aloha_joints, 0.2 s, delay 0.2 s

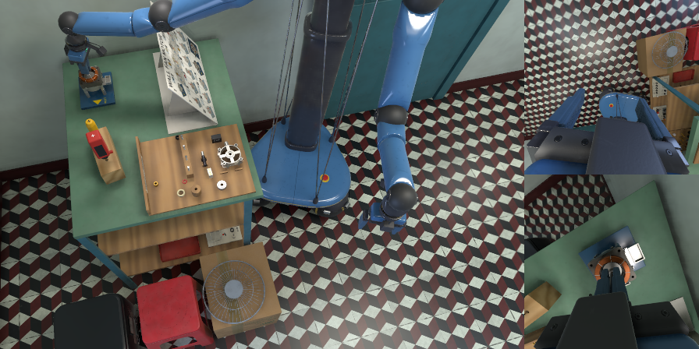R joints 84 54 33 0 -79 0, 144 -868 133, 1 -12 -99, -100 -10 0, 8. L joints 2 28 81 0 -109 -2, 594 231 141, 0 0 -100, 0 -100 0, 94. Torso joints 754. Base. Camera 1103 -108 1356, -46 -3 -89, -15 99 4
[0.030, 0.488, 1.421, 0.000, -1.909, -0.030, 1.00, 1.472, 0.936, 0.569, -0.002, -1.384, 0.001, 0.08, 0.754, 0.000, 0.000, 0.000]

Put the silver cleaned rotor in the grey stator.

[0.030, 0.488, 1.421, 0.000, -1.909, -0.030, 1.00, 1.477, 0.935, 0.572, 0.007, -1.384, -0.004, 0.27, 0.754, 0.000, 0.000, 0.000]
